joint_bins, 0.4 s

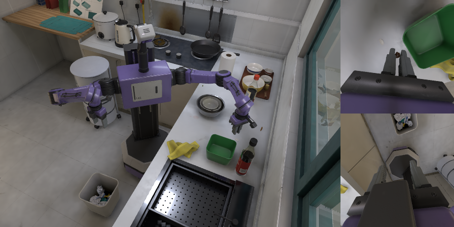R joints 105 85 107 132 54 147 -143, 330 -310 941, 0 0 -100, -71 -71 0, 60. L joints 112 55 81 70 -36 -130 -112, 568 422 927, 0 2 -100, 13 -99 -2, 13. Torso joints 574. Base. Camera 1284 -174 1899, -68 20 -70, 26 96 2

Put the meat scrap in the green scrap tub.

128 128 128 128 128 129 128 162 114 95 136 117 123 142 95 23 128 128 128 128
